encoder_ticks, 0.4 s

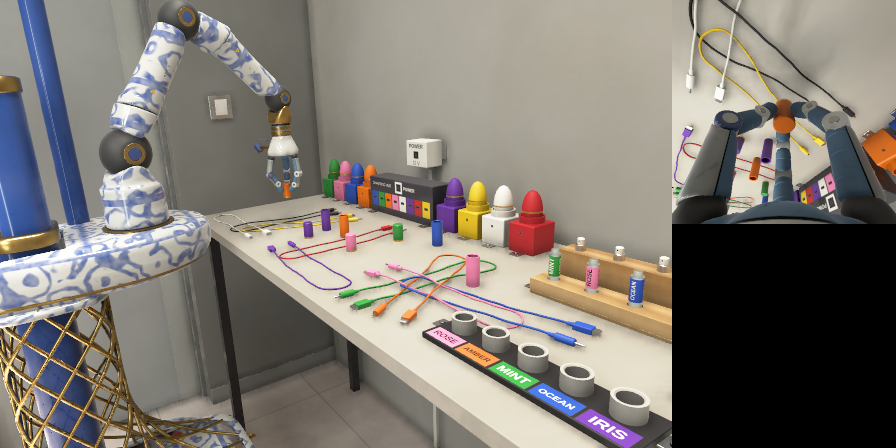R joints -12 25 -1 108 1 47 12, 487 85 108, 0 0 -100, 100 -2 0, 19, tips 0 -17 147, 15 8 148, -16 8 148. Torso joints 554. Base. Camera -88 -1195 360, 48 84 -26, 86 -51 -7
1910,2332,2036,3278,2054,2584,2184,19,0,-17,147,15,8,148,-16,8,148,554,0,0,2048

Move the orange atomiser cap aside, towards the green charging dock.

1802,2410,2053,3146,2047,2636,2311,4,0,-7,143,-4,0,138,3,1,138,554,0,0,2048
